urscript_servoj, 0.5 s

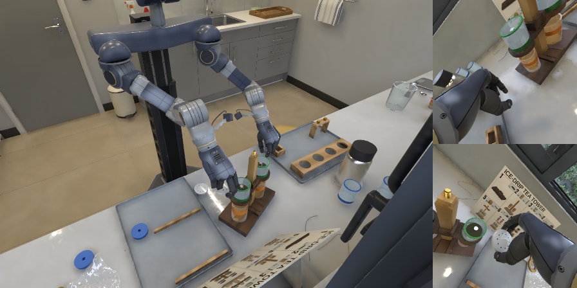R joints -28 71 40 60 -34 -82 -15, 686 -102 239, -1 0 -100, 100 10 -1, 52, tips 15 11 124, 24 78 125, 7 78 125, -10 43 56, -22 42 51. L joints 49 50 -70 100 30 -80 33, 544 201 120, 0 0 -100, -100 2 0, 7, tips 15 -31 124, 15 -63 125, 7 -43 74, -10 -40 66, -21 -39 60. Torso joints 587. Base. Camera 1077 -365 800, -65 40 -64, 53 85 -1
servoj([-0.4930, 1.2461, 0.7064, 1.0444, -0.5906, -1.4332, -0.2572]) # right
rq_move(117) # right
set_thumb([0.015, 0.011, 0.124]) # right
set_index([0.024, 0.078, 0.125]) # right
set_middle([0.007, 0.078, 0.125]) # right
set_ring([-0.010, 0.043, 0.056]) # right
set_little([-0.022, 0.042, 0.051]) # right
servoj([0.8497, 0.8699, -1.2301, 1.7422, 0.5187, -1.4003, 0.5768]) # left
rq_move(235) # left
set_thumb([0.015, -0.031, 0.124]) # left
set_index([0.015, -0.063, 0.125]) # left
set_middle([0.007, -0.043, 0.074]) # left
set_ring([-0.010, -0.040, 0.066]) # left
set_little([-0.021, -0.039, 0.060]) # left
set_torso([0.587])
set_base([0.000, 0.000, 0.0000])

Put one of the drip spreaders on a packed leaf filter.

servoj([-0.5823, 1.2706, 0.6844, 0.9194, -0.6512, -1.3599, -0.1095]) # right
rq_move(156) # right
set_thumb([0.016, 0.030, 0.122]) # right
set_index([0.023, 0.069, 0.124]) # right
set_middle([0.006, 0.068, 0.123]) # right
set_ring([-0.010, 0.044, 0.055]) # right
set_little([-0.021, 0.041, 0.052]) # right
servoj([0.8493, 0.8690, -1.2311, 1.7424, 0.5171, -1.3999, 0.5777]) # left
set_thumb([0.015, -0.030, 0.125]) # left
set_index([0.016, -0.063, 0.126]) # left
set_middle([0.006, -0.043, 0.074]) # left
set_base([0.000, 0.000, -0.0004])
